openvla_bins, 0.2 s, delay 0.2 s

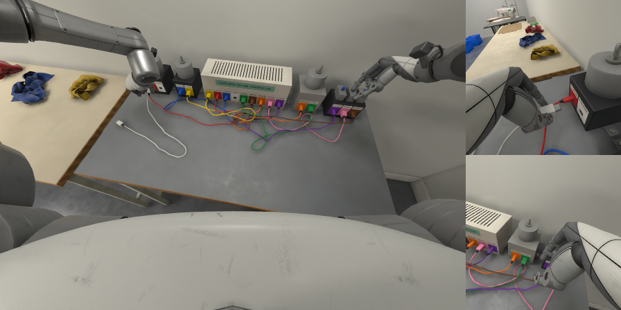R 393 -203 494, -33 36 87, 26 -85 45, 13, tips 15 30 134, 17 71 135, 7 47 80, -11 43 71. L -378 -288 699, 3 5 100, 100 8 -4, 4, tips 16 -36 134, 18 -64 135, 7 -48 67, -11 -47 60. Base. Head 0 62. Camera 1390, 0 -47 -88

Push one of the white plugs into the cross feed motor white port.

128 128 128 128 128 128 32 128 128 128 128 128 128 128 128 128 128 128 128 129 127 140 128 128 128 0 128 128 128 128 128 128 128 128 128 128 128 128 128 128 128 128 128
